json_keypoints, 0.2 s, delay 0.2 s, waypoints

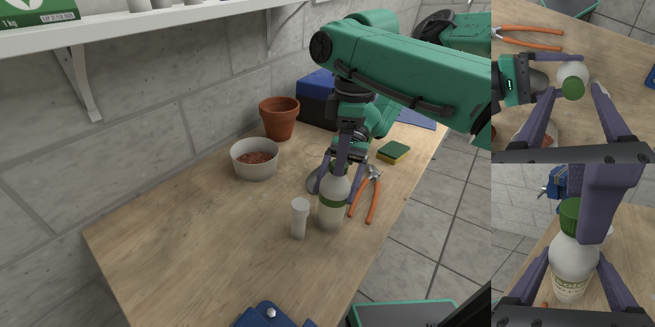R 420 -150 110, 48 74 -47, 84 -54 0, 64. L 418 -155 199, 0 1 -100, 38 92 1, 54. Camera 594 224 500, 4 -79 -61, -100 1 -8
{"right": {"points": [363.1, -238.9, 166.2, 385.0, -127.2, 109.7, 455.3, -172.4, 109.4]}, "left": {"points": [417.4, -156.4, 318.8, 431.7, -121.2, 199.1, 403.5, -189.2, 198.4]}}

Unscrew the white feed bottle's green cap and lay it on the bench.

{"right": {"points": [362.5, -238.8, 166.8, 386.7, -128.5, 110.5, 452.4, -170.7, 110.2]}, "left": {"points": [416.9, -154.6, 311.9, 431.4, -121.0, 191.9, 403.2, -189.0, 192.0]}}
